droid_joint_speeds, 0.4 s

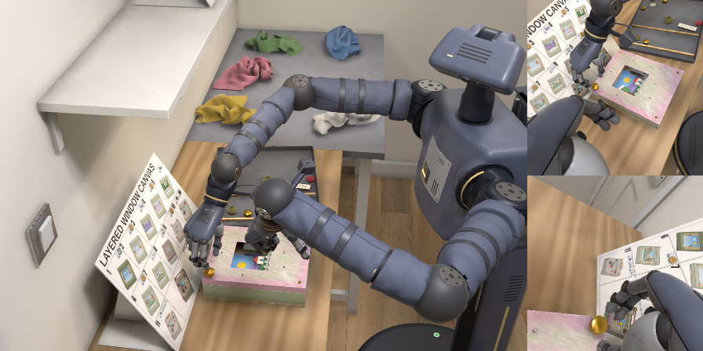R joints 95 15 -108 67 101 -39 1, 661 16 119, 0 0 -100, 65 76 0, 32, tips 15 23 124, 24 71 126, 7 70 125, -10 41 65, -21 39 59. L joints 101 50 -81 86 118 -91 -3, 502 211 306, -45 0 -90, -57 77 29, 77, tips 15 -1 124, 24 -92 126, 6 -93 125, -10 -40 66, -21 -39 60. Torso joints 659. Base. Camera 653 1139 1165, -9 -81 -59, -99 13 -2

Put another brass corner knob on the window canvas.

[0.16, 0.62, -0.24, 0.63, -0.15, 0.18, 0.19, 0.67, 0.000, 0.000, 0.000, 0.000, -0.003, 0.000, 0.000, 0.000, 0.000, 0.000, -0.003, 0.002, 0.000, 0.000, 0.000, 0.00, 0.00, 0.00, 0.00, 0.00, 0.00, 0.00, 0.19, 0.000, 0.000, 0.000, 0.000, 0.000, 0.000, 0.000, 0.000, 0.000, 0.000, 0.000, 0.000, 0.000, 0.000, 0.000, 0.000, 0.000, 0.000, 0.000]
